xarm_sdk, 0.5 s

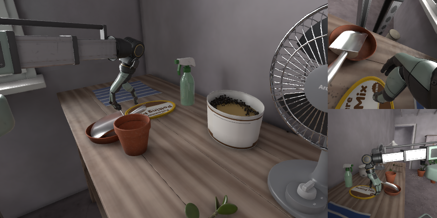R 274 572 51, 25 11 -96, -88 -39 -28, 58, tips 15 10 124, 21 84 125, 4 83 125, -13 84 122. Camera 644 -182 390, -25 88 -41, 97 24 -6
arm.set_servo_cartesian([273.7, 572.5, 50.9, -163.9, 0.1, -66.1])
arm.set_gripper_position(514)
arm.move_thumb(14.9, 10.4, 124.3)
arm.move_index(20.8, 83.8, 125.3)
arm.move_middle(3.7, 83.0, 125.2)
arm.move_ring(-12.7, 84.3, 121.8)

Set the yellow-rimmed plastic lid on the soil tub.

arm.set_servo_cartesian([297.9, 588.0, 23.1, -163.9, 0.0, -66.6])
arm.set_gripper_position(517)
arm.move_thumb(14.8, 9.5, 124.3)
arm.move_index(20.7, 84.0, 125.3)
arm.move_middle(3.7, 82.9, 125.1)
arm.move_ring(-12.7, 84.1, 121.8)
